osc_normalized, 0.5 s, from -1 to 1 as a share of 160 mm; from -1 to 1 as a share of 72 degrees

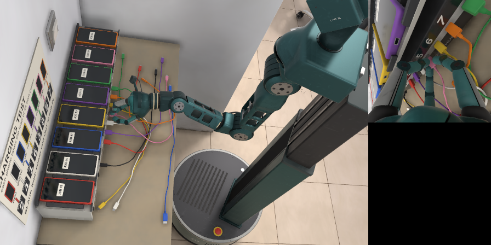R 536 170 65, 66 36 -65, -58 -30 -76, 11, tips 0 -8 151, 14 8 154, -14 8 154. Base. Camera 205 733 1228, 7 -49 -87, -89 -41 17

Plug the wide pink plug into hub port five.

[0.000, 0.000, 0.000, 0.000, 0.000, 0.000, 1.00, 0.000, 0.000, 0.000, -0.017, -0.011, -0.010, 0.021, -0.015, -0.012, 0.000, 0.000, 0.000]
